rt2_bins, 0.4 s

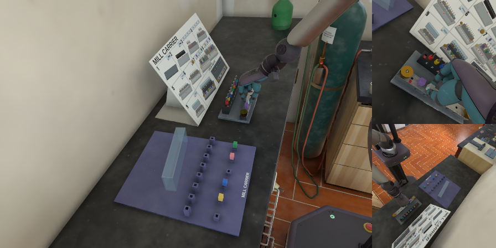R 515 -181 49, 2 -1 -100, 100 6 2, 0, tips 16 36 124, 16 56 125, 6 45 63, -10 43 56, -22 42 51. Base. Camera 339 593 673, 38 -63 -68, -90 -41 -13

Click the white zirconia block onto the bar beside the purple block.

0 128 128 128 128 128 128 247 124 100 140 122 157 142 128 128 128 128 128 128 128 128 128 128 128 128
